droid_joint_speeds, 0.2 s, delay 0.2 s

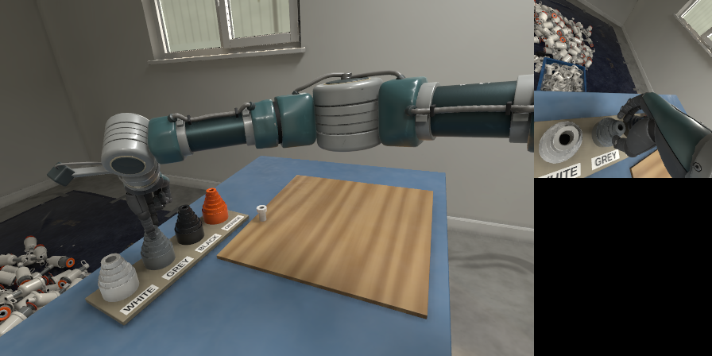R joints 84 31 -86 50 49 -79 78, 741 -322 96, -2 -1 -100, 57 -82 0, 32, tips 15 24 124, 24 70 125, 7 72 125, -10 40 60, -22 40 54. Torso joints 636. Base. Camera 376 124 406, 23 -89 -40, -97 -22 -9

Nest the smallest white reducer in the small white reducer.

[0.15, 0.60, -0.09, 0.77, 0.15, -0.07, -0.08, 0.66, 0.000, 0.000, 0.000, 0.000, 0.005, 0.000, 0.000, 0.000, 0.000, 0.000, -0.001, 0.007, 0.002, -0.003, 0.006, 0.005, 0.000, 0.000, 0.00]
